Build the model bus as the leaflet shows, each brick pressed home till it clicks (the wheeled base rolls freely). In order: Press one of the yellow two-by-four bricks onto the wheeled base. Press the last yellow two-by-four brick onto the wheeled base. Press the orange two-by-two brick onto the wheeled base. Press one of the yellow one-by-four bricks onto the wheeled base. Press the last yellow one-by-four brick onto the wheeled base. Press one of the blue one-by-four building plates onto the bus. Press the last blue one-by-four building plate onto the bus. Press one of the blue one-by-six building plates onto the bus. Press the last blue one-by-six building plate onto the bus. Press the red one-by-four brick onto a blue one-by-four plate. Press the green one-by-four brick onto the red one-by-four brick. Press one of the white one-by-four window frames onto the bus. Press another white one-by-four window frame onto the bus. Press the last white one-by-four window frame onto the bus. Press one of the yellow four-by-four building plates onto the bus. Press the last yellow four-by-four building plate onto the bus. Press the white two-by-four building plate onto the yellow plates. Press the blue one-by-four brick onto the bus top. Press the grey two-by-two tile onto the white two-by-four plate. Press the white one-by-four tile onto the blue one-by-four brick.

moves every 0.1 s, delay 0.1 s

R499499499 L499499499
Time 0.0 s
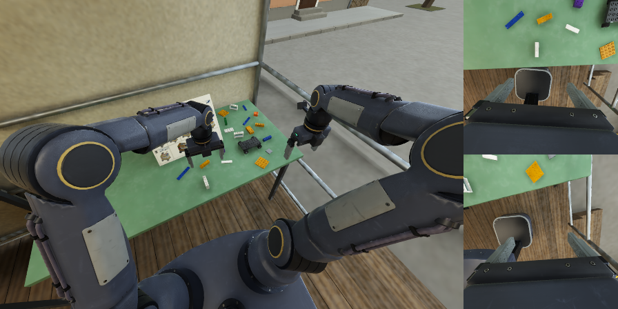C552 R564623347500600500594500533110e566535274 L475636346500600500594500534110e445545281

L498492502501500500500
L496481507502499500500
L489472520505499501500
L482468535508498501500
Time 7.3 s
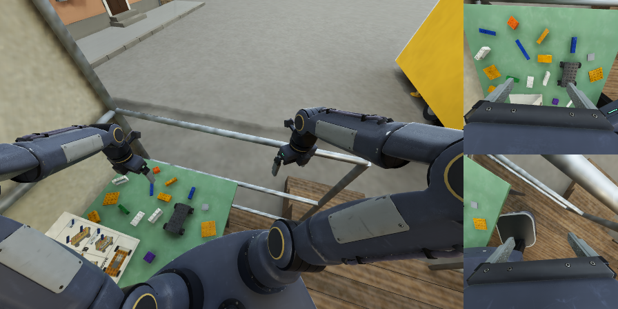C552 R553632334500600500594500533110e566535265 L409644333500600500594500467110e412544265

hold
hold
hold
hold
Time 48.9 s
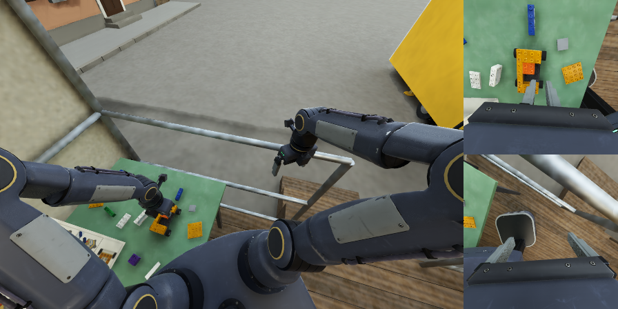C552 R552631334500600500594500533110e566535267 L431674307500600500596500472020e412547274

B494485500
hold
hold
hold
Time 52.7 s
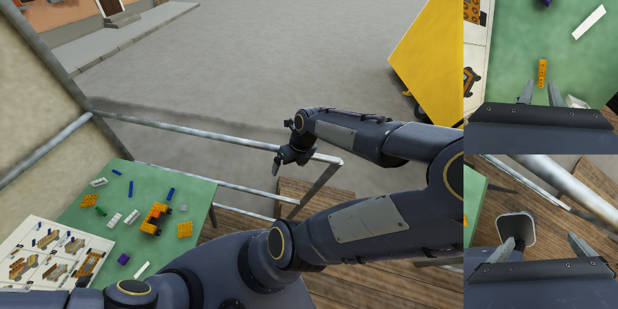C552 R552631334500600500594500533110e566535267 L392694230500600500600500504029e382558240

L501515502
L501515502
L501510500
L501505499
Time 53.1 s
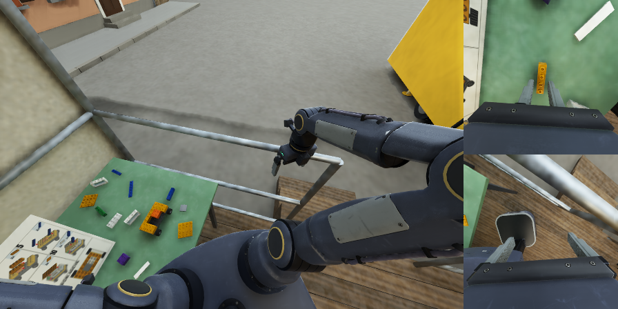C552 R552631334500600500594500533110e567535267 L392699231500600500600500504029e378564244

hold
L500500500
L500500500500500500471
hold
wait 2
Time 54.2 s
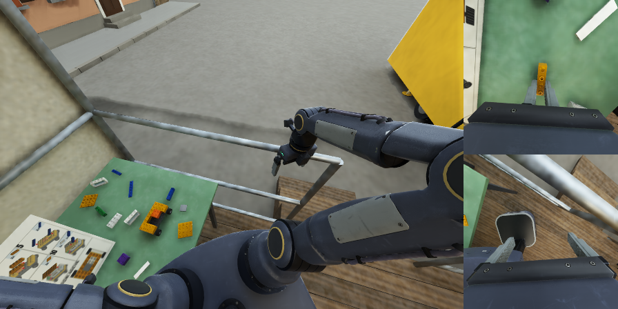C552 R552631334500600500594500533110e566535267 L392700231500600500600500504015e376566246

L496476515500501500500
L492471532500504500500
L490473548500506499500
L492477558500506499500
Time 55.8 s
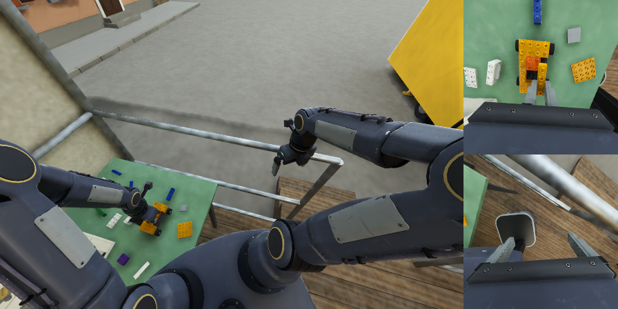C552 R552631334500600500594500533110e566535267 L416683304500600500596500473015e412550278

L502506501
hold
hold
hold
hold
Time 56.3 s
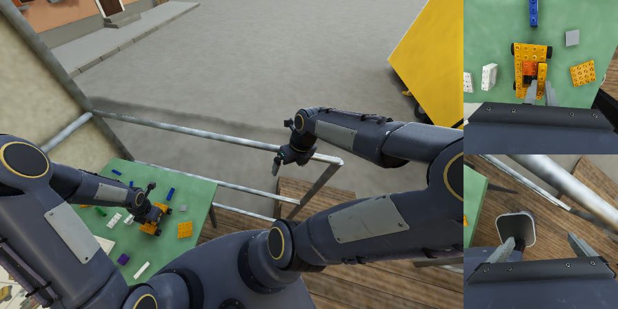C552 R552631334500600500594500533110e566535267 L417685305500600500596499472015e413552281

hold
L500500498
hold
L500499498
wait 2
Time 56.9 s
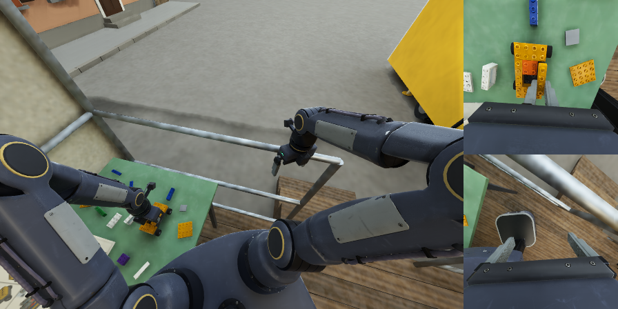C552 R552631334500600500594500533110e566535267 L417685304500600500596499472015e413552281

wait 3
L499500500501500501500
hold
L500502500
L500505500
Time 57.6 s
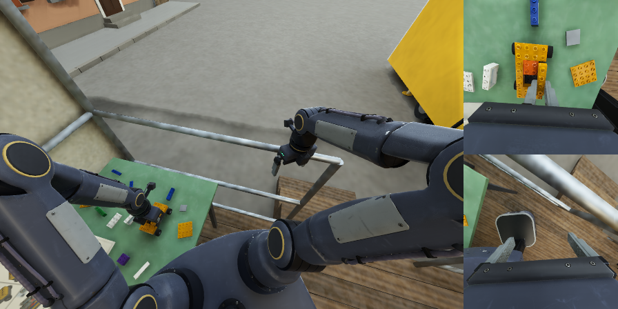C552 R552631334500600500594500533110e566535267 L416685304500600500596500472015e414552281

L500505500
hold
L500501499
L500501499
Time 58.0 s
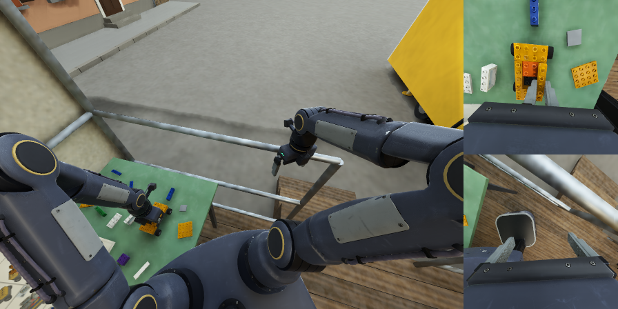C552 R552631334500600500594500533110e566535267 L417687305500600500596501472015e414553283

L500501499
L500501499
hold
hold
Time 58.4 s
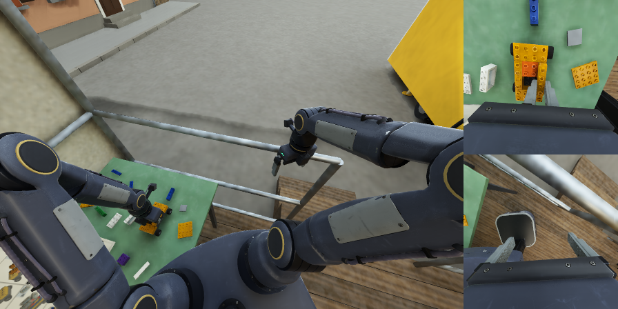C552 R552631334500600500594500533110e566535267 L417688305500600500596500472015e414554284

hold
L500502500
L500505500
L500507499
L499506499
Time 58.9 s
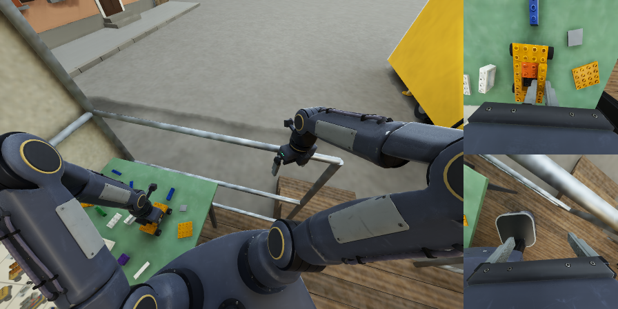C552 R552631334500600500594500533110e566535267 L417689305500600500596500472015e414554285

L499505499
L500504499
L500504499
L500505499
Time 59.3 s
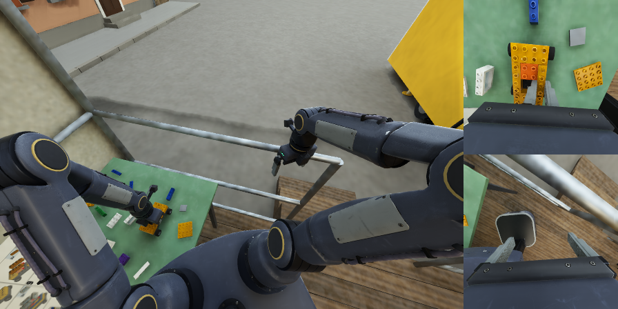C552 R552631334500600500594500533110e566535267 L416691305500600500596500472015e414556287

L500505498
hold
hold
hold
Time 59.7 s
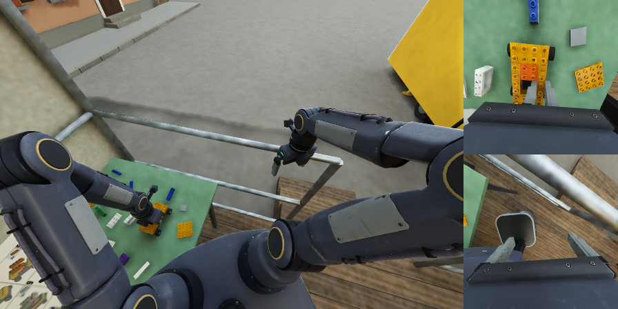C552 R552631334500600500594500533110e566535267 L416692305500600501596501472015e414557288

hold
L500504499
L500505499
L500506498
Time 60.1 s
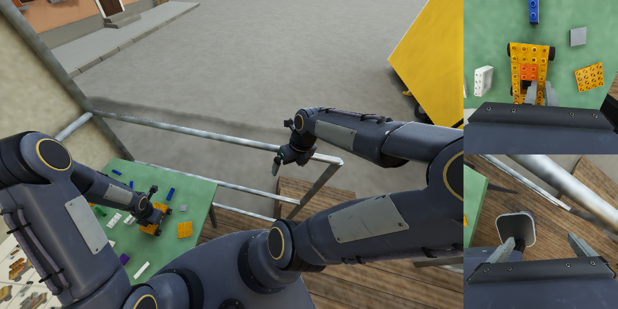C552 R552631334500600500594500533110e566535267 L416692305500600501596501472015e414557288

hold
hold
hold
hold
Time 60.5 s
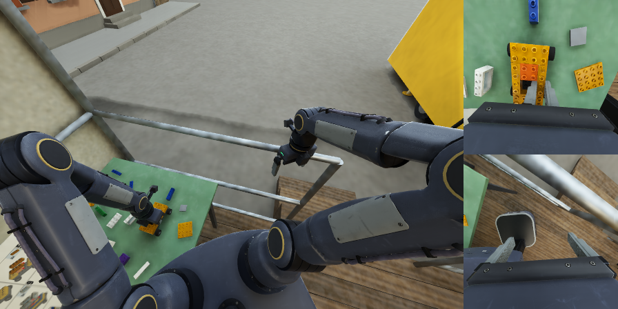C552 R552631334500600500594500533110e566535267 L416692305499600500596501472015e414557288

L500502499
L500500500500500500510
L500499500500500500505
hold
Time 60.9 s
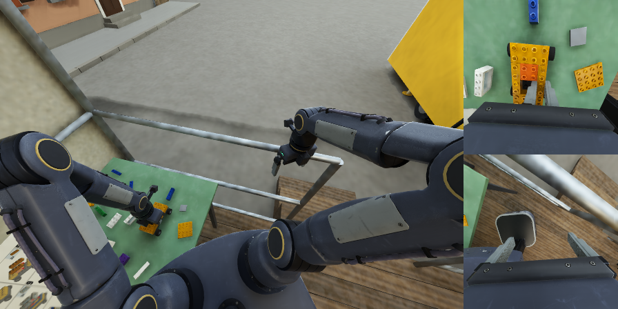C552 R552631334500600500594500533110e566535267 L416692305500600500596501472015e414557288

hold
hold
hold
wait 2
R500491499 L500485499
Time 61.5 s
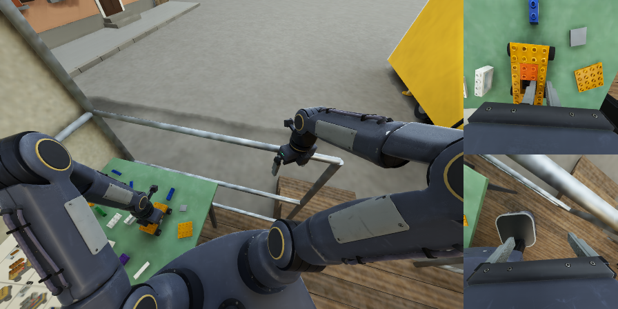C552 R552631334500600500594500533110e566535267 L416692305500600500596501472020e414557288

R500481499 L500468499
R500473499 L500451499
R500472499 L500443499
R500479499 L500438499
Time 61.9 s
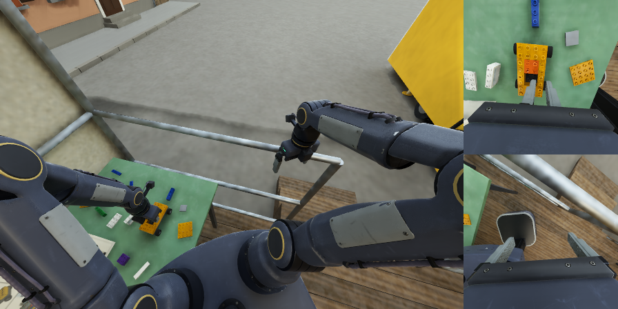C552 R552625334500600500594500533110e566535263 L416680305499600501596501472020e413548276

R499489499 L500438499
R500496500 L500443499
R500499499 L501452499
L501465500
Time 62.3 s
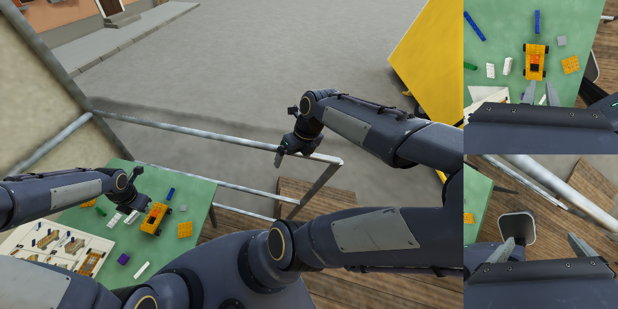C552 R552619335500600500594500533110e567535262 L416655305499600501596501472020e414538252

L500480499
L500493499
L500498500
hold
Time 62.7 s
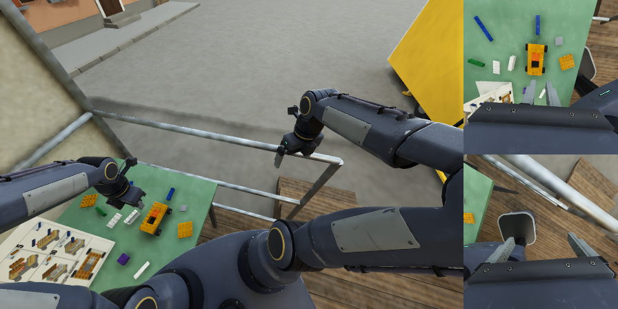C552 R552619334500600500594500533110e567535262 L416645305500600501596501472020e415536244

hold
hold
B502501506
B506503517
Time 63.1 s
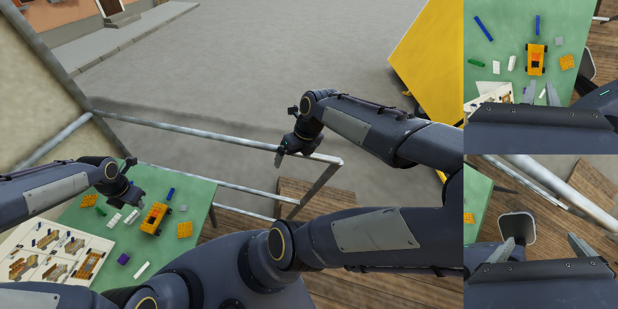C552 R552619334500600500594500533110e567535262 L416645305500600500596501472020e415536244

B511506530
B515508542
B519510552
B522512561
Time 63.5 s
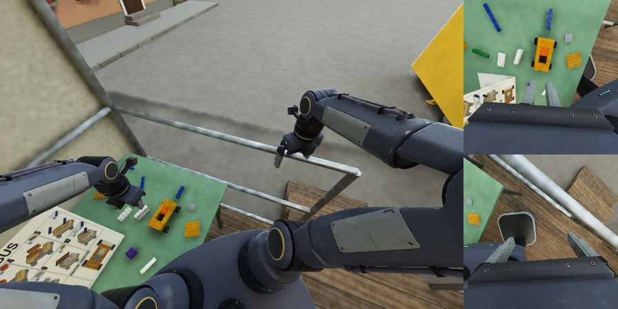C552 R552619334500600500594500533110e568535260 L416645305499600500596501472020e416536245

B525514569
B526515573
B528517579
B528517580
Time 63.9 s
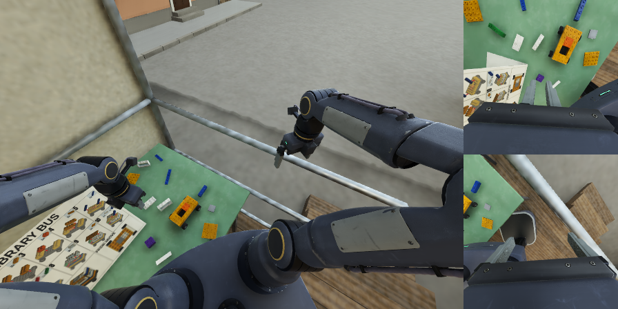C552 R552619335500600500594500533110e568535258 L416644305499600500596501472020e416536246

R499499499 B527516577
B527515576
B525514570
B522513562
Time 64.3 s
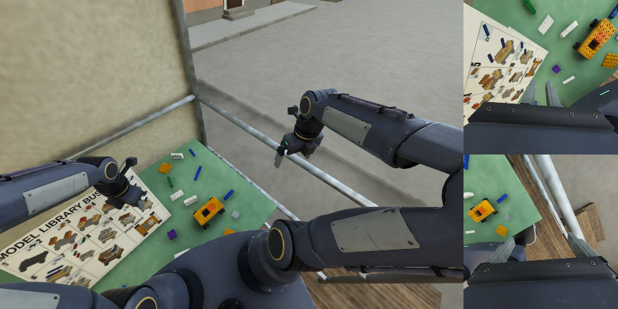C552 R552619334500600500594500533110e568535259 L416645305500600500596500472020e417536245

B519511554
B515508544
B511506531
B507504519
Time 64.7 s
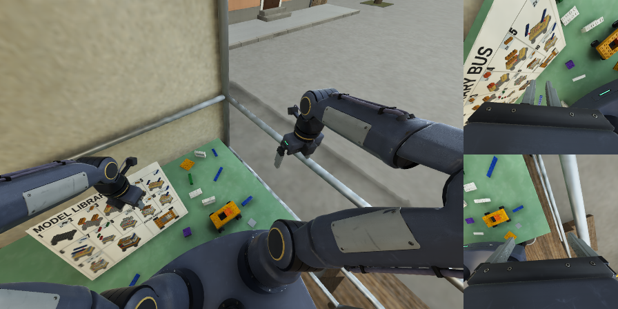C552 R552619334500600500594500533110e568535260 L417645305500600500596500472020e416536244

hold
hold
hold
hold
